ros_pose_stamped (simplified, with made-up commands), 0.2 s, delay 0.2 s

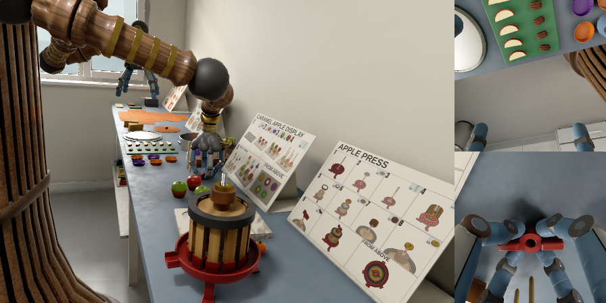R 542 244 22, 0 0 -100, -99 -14 0, 27, tips 0 -23 179, 24 0 179, 0 24 179, -23 0 179. L 216 601 286, 0 0 -100, 71 -71 0, 195, tips 0 110 179, 110 0 179, 0 -110 179, -110 0 179. Base. Camera 451 -978 479, 13 95 -28, 99 -11 9
right_pose: {position: {x: 0.5418, y: 0.2445, z: 0.0217}, orientation: {x: -0.754, y: 0.657, z: -0.002, w: 0.001}}
right_gripper: {position: 0.0269}
right_thumb: {thumb_x: 0.0000, thumb_y: -0.0229, thumb_z: 0.1791}
right_index: {index_x: 0.0237, index_y: -0.0001, index_z: 0.1792}
right_middle: {middle_x: 0.0000, middle_y: 0.0237, middle_z: 0.1792}
right_ring: {ring_x: -0.0234, ring_y: 0.0000, ring_z: 0.1791}
left_pose: {position: {x: 0.2164, y: 0.6015, z: 0.2864}, orientation: {x: 0.924, y: 0.382, z: 0.002, w: 0.001}}
left_gripper: {position: 0.1954}
left_thumb: {thumb_x: 0.0000, thumb_y: 0.1098, thumb_z: 0.1788}
left_index: {index_x: 0.1098, index_y: 0.0000, index_z: 0.1788}
left_middle: {middle_x: 0.0000, middle_y: -0.1098, middle_z: 0.1788}
left_ring: {ring_x: -0.1098, ring_y: 0.0000, ring_z: 0.1788}
base: {forward: 0.0000, left: 0.0000, turn_left: 0.000}

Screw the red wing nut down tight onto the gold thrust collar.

right_pose: {position: {x: 0.5415, y: 0.2447, z: 0.0219}, orientation: {x: -0.754, y: 0.657, z: -0.002, w: 0.001}}
right_gripper: {position: 0.0085}
right_thumb: {thumb_x: 0.0000, thumb_y: -0.0081, thumb_z: 0.1710}
right_index: {index_x: 0.0020, index_y: -0.0002, index_z: 0.1673}
right_middle: {middle_x: 0.0000, middle_y: 0.0020, middle_z: 0.1672}
right_ring: {ring_x: -0.0020, ring_y: 0.0000, ring_z: 0.1672}
left_pose: {position: {x: 0.2163, y: 0.6014, z: 0.2865}, orientation: {x: 0.924, y: 0.382, z: 0.001, w: 0.001}}
